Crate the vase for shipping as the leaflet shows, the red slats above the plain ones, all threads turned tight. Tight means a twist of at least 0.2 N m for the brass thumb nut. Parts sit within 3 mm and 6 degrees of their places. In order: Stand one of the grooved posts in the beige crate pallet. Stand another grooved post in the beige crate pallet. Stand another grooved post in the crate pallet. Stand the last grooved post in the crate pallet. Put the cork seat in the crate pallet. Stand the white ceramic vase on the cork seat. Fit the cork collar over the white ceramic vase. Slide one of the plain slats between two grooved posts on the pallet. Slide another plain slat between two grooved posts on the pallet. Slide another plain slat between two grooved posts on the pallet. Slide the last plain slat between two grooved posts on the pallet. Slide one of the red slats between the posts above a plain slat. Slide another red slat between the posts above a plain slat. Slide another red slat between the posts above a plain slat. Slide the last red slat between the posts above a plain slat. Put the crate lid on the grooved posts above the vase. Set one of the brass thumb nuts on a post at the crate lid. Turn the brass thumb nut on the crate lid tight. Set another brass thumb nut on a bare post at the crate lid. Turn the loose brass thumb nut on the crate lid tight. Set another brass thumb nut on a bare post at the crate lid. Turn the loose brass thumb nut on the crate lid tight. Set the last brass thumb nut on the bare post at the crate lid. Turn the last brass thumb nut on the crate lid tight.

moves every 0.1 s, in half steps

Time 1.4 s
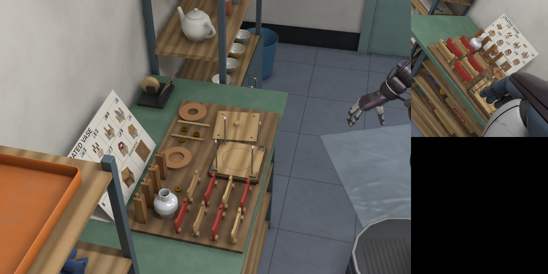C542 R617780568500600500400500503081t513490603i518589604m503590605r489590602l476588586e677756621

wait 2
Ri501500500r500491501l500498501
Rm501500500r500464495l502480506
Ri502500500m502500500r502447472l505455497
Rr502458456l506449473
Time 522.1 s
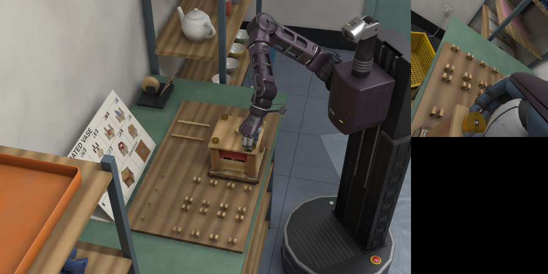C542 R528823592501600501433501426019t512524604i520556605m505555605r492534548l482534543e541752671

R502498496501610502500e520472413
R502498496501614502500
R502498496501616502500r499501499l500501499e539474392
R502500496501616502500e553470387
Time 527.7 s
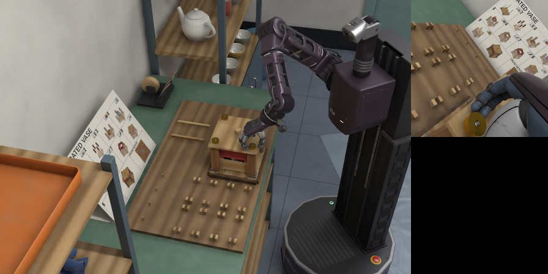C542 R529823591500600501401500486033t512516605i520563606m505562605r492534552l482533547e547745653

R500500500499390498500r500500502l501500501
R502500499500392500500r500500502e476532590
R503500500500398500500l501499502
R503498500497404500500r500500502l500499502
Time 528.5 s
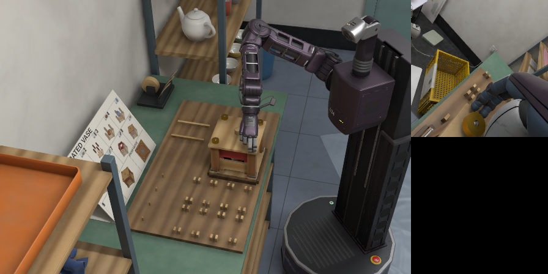C542 R529823592500600500495500400034t512516605i520563606m505562605r492534555l482532550e536764679

R502500499500400500500
R502500499500394500500
R503500498500396500500t500507500i500494500m500494500e482548437
R503500498500424500500t500511500m500490500
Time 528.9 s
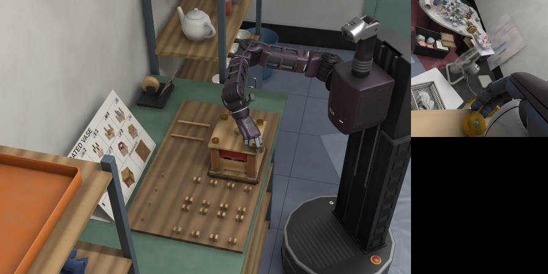C542 R528823592500600500563500422031t512517605i520561606m505561605r492534555l482532550e530780672

R503500498500456500500t500505500i500494500m500495500
R502500499501482502500t500505500i500494500m500499500
Rt500504499i499497499m500498499
R503500500t501509497i499496498m500495498r500500498l500501499
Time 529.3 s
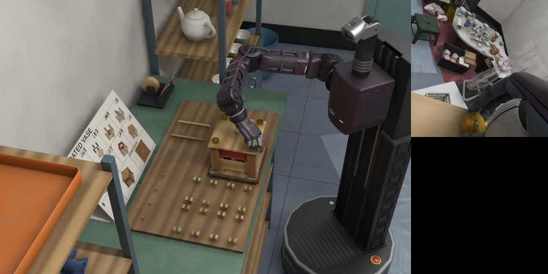C542 R528823592500600500577500436021t513523605i520557606m505556606r492534555l482532550e529781667

R503500500500500500500t501510497i499495498m500494498l501500498
Rr500500497l501500498
Rt500508498l501500498
R504500499501524502500t501514496i499492498m500492497r500500498l500500498
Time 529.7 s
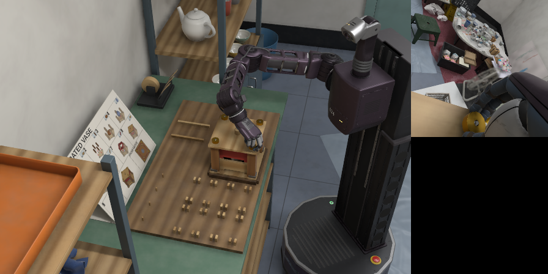C542 R528823592500600500576500435020t513524604i520556605m505556605r492534552l483533547e529781667

R504500499501566502500t502520493i498489497m500490496r500500498l500500498e507474549
R503498500500596500500t502519493i499491497r500500498l500500498
R504498499500608500500t503522492i498490497m499490496r500500498
R504498499500604500500t504523491i498488496m499488495r499500498l500501498e531414534
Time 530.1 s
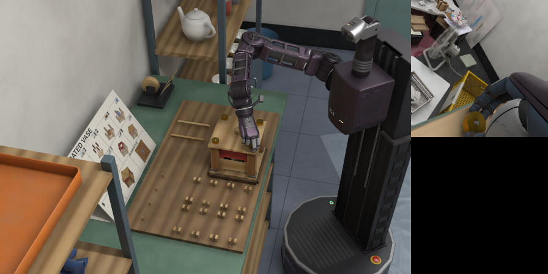C542 R528824592500600501519501402018t511525604i520556605m505555605r492534550l483533545e532774677

R506498498498592501500t505526490i498487496m499486495e541394506
R503498498498584501500r500501498
R503498498498582501500r500501499l500501499
R504498499500580500500t506526489r500501499e525452470
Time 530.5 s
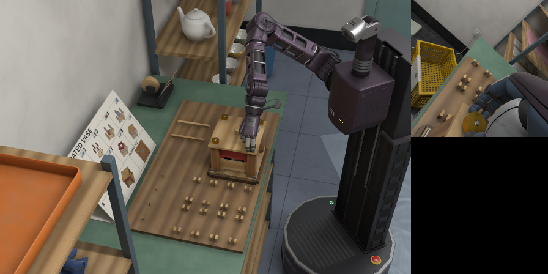C542 R529823592500600501460501408017t511525604i520555605m504555605r492534548l482534543e541753675

R503498498500580500500e500496476
R503498498498592501500
R503498498500604503500
R504498495502610503500
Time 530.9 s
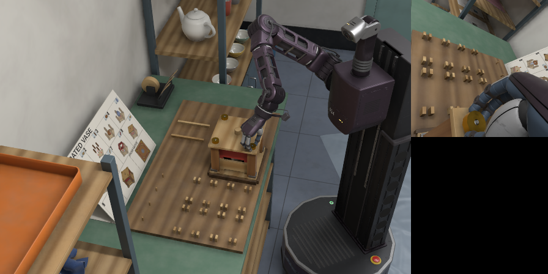C542 R529823592501600500412501453017t510526604i521556605m504555605r492535547l482535543e542751666

R502498496501604502500e525478407
R502498496501566502500
R502498499501528502500t510525490i497487496m500486493r500501499
hold
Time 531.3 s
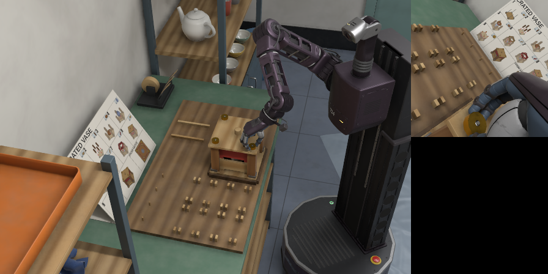C542 R529824591500600500400500490016t506526603i521554605m505556605r492535547l482535543e545748654

Rt513525490i497488496m500485493
hold
R502498499500518500500t514526489
R502498499500548500500e522488455
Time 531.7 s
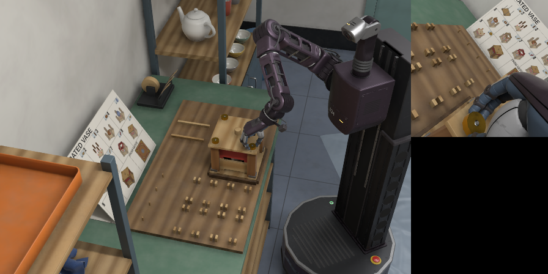C542 R529824592500600500400500499017t508525604i520554605m506555605r492536547l482535543e545748653

R503498498500554500500e533480445
R503498498501532502500
Rt515526489
hold
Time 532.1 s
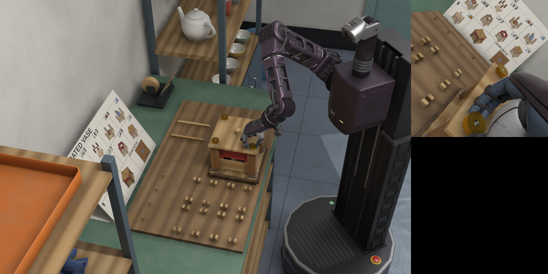C542 R529824592500600500402500518017t507525604i520554605m506555605r492536547l482535543e549745646

Rt517526488
Rt513520493i498490497m499488495
Rt505507499i499497499m499496499
Rt499499500i500501500m500501500
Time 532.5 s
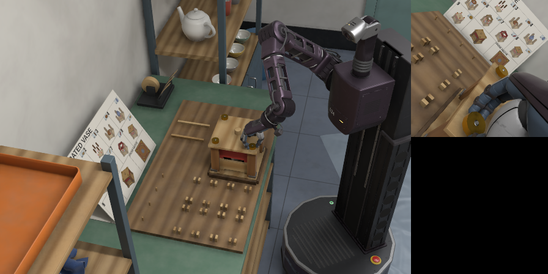C542 R529823592500600500402500518019t507524604i521555605m506556606r492536547l482535543e549745646

Rt500497500i500503500m500503500
R503498498t501496500i500505500m500505500
Rt504491500i499508500m500508500r500500503l500500502
Rt505493501i499505500m500504500r500499503l500499503
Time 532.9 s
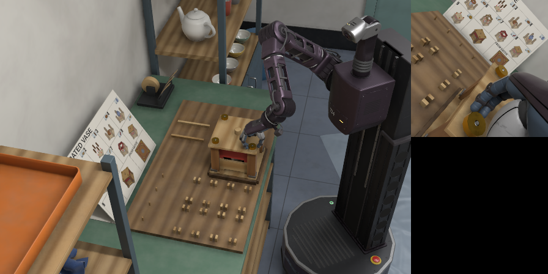C542 R529823591500600500402500519032t509517604i520562605m506563606r492535548l482535544e549745646

Rt504496501r500498506l500498505
R502496499r500500504l500499503
R502480499t501501500r500500502l500500503
R503462500t501496500i500505500m499505500r500500502
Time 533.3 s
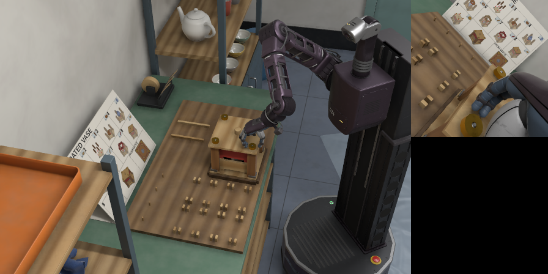C542 R529821591500600501402500519035t512515605i520563605m506563606r492534553l482533548e550745646

R501454502500496500500t501488500i500513500m499513500e520472518
R499452506500488500500l501500501e520470525
R496458512500472500500r500500502
R493464522500454500500
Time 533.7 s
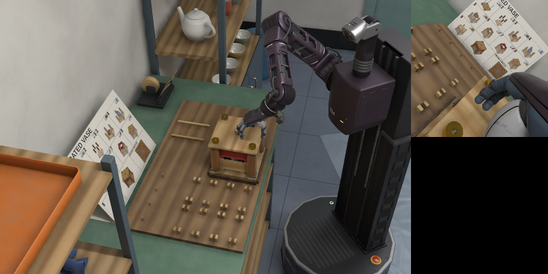C542 R528811594500600500400500499059t512504605i520575605m505576606r492534555l482533550e552739657

R489466530500438500500
R488466535500428500500
R486466536500420500500e483524619
R486468536500418500500e486536615
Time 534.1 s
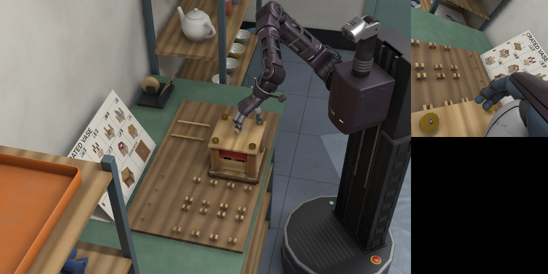C542 R525805601500600500412500453060t512503605i520576605m505576606r492534556l482533550e549742674

R486468536500420500500e488548604
R486470536500424500500e486554588
R487474531500432500500e487550565
R490478524500444500500
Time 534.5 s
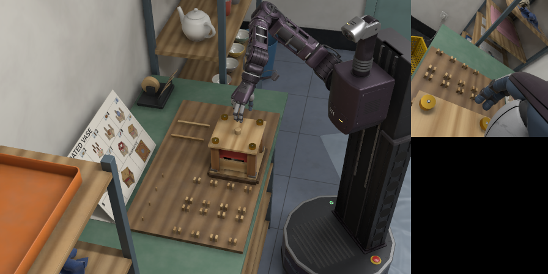C542 R522799608500600500446500416060t512503605i520576605m505576606r492534556l482533550e547752693

R494486516502460499500
R497490510503472500500
R501496504
R503498500500496500500
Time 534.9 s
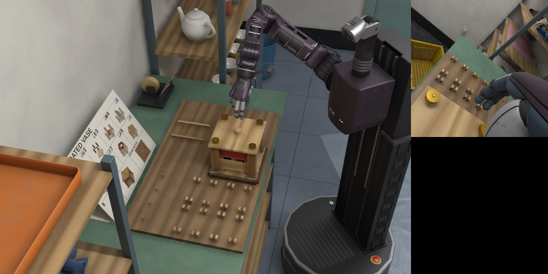C542 R521797610500600501461500408060t512503605i520576605m505576606r492534556l482533550e545756696

hold
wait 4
R500500497
hold
hold
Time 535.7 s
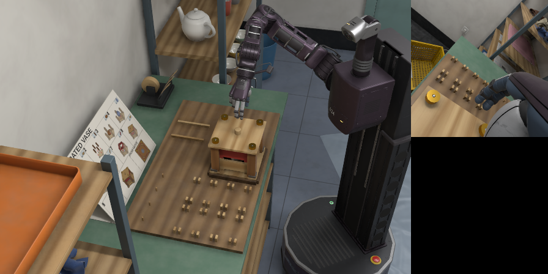C542 R521797610500600500461500408060t512503605i520576605m505576606r492534556l482533550e545757696

R503500498
hold
hold
hold
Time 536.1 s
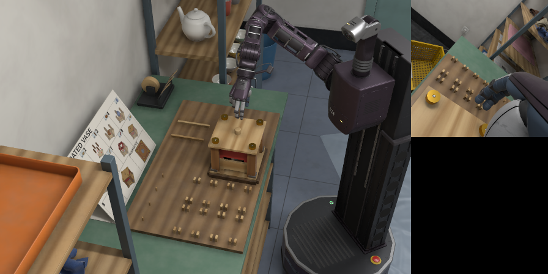C542 R521797610500600500461500408060t512503605i520576605m505576606r492534556l482533550e545757696

hold
hold
hold
hold
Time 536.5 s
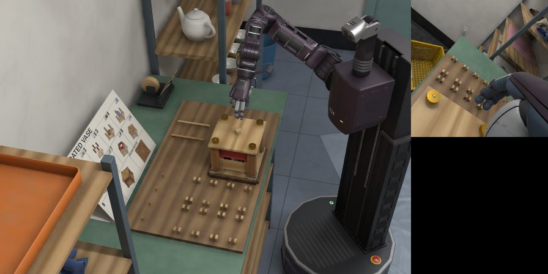C542 R521797610500600500461500408060t512503605i520576605m505576606r492534556l482533550e545757696

done
